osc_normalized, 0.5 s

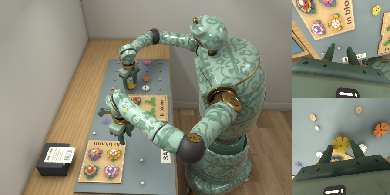R 554 -116 63, 0 -1 -100, -69 -73 0, 57. L 532 318 140, -3 -1 -100, -48 -88 3, 39. Base. Camera 407 907 924, 4 -73 -68, -100 -4 -2

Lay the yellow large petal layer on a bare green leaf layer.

[-0.369, 0.572, 0.086, 0.001, -0.008, 0.286, 0.03, 0.000, 0.000, 0.000, 0.000, 0.000, 0.000, 0.30, 0.000, 0.000, 0.000]
